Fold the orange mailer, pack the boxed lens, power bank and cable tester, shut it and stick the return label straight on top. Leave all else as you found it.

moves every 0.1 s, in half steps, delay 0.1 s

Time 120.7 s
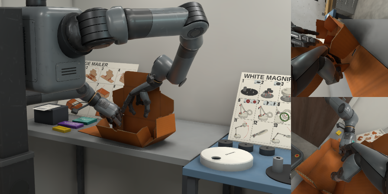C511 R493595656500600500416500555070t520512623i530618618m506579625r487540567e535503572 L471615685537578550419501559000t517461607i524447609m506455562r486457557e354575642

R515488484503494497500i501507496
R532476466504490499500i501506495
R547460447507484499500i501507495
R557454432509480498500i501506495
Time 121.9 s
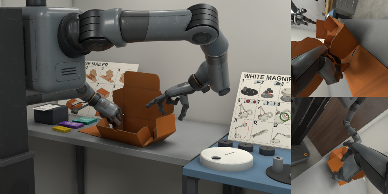C511 R525590623483596522404479517079t520512623i533638602m506579625r487540567e539505539 L471615685537578550419500559000t517461607i524447609m506455562r486457557e354575642

R507562496504498502500
R501546499501498501500
R500526500501498501500
hold
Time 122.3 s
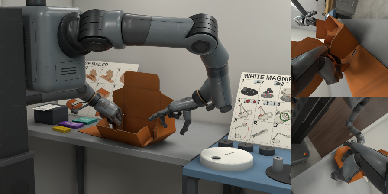C511 R525602622479595524404475513079t520512623i533638602m506579625r487540567e540512543 L471615685537578550419501559000t517461607i524447609m506455562r486457557e354575642

hold
hold
hold
Ri501505494
hold
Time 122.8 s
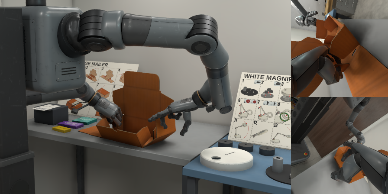C511 R525602622479595525404475513079t520512623i533638602m506579625r487540567e540513543 L471615685537578550419501559000t517461607i524447609m506455562r486457557e354575642

hold
hold
hold
Lt506485492i499517485
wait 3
R487506512504502502500 L497516500
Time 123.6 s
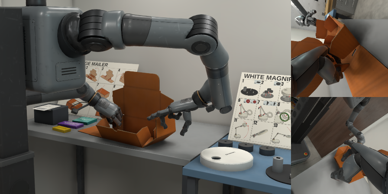C511 R526602622479595525404475513082t520512623i533643596m506579625r487540567e540512543 L471615685537578550419501559000t517462607i524448609m506455562r486457557e354575642

R475510523508502503500 L497520500
R467510527514500506500
R464508529518498508500
R464502529522498510500
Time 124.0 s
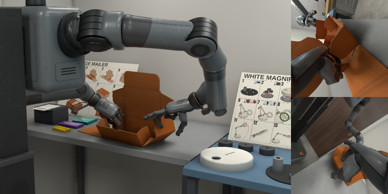C511 R521604626477592531405472512082t520512623i533643596m506578625r487540567e540515543 L471615685537578551419501559000t517462607i524448609m506455562r486457557e354575642

R465496526526500508500
R463494525531500507500m500501500 L496520498
R465494524534502507500m500502500
R463498525537504505500m500503500
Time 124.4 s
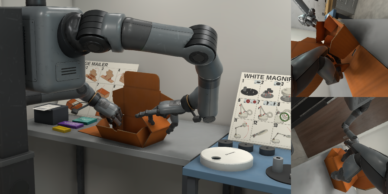C511 R512602632471583548407464505081t520512623i533643596m506577624r487540567e539520541 L471615685537578551419501559000t517462607i524448609m506455562r486457557e354575642

R462502526537508499500m500504500
R465506524537508491500m500504501
R469510520538506482500m500502501
R478510514537498478500t500500501m500499501
